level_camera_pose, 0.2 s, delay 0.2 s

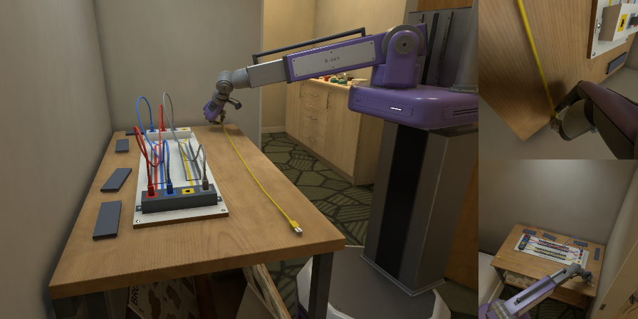R -86 327 1372, 23 53 81, -80 58 -15, 0, tips 15 38 121, 16 62 122, 7 32 70, -8 29 64, -17 31 56. Base. Camera 349, 0 35 94, 100 0 0
R478582593523553581420558485000t500500500i500500500m500500500r500500500l500500500 B500500500

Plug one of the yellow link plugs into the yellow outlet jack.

R479581593537540584440579489000t501514495i502486496r500500499l500500501
